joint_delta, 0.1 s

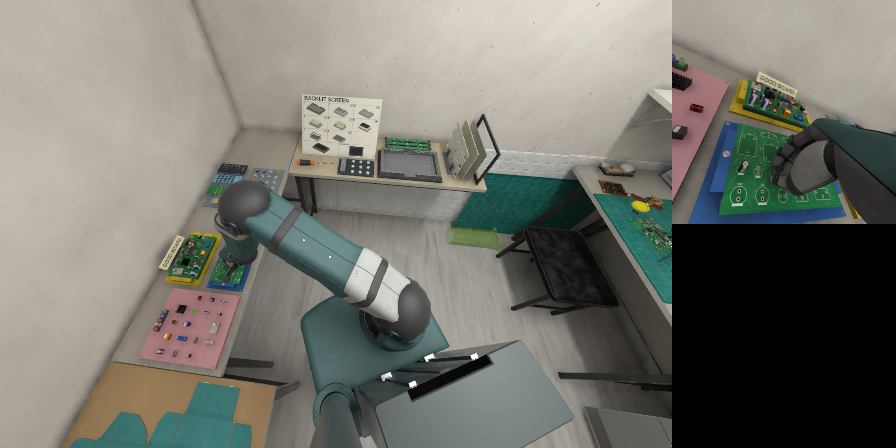R joints -44 60 101 -21 13, 462 426 840, -6 13 -99, 83 56 3, 4, tips 15 37 125, 24 57 125, 6 56 125. Torso joints 745. Base. Camera 6 150 1684, 51 -18 -84, -32 -95 0

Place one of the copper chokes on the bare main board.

R501497504500500496t500507498i500497499m501498500
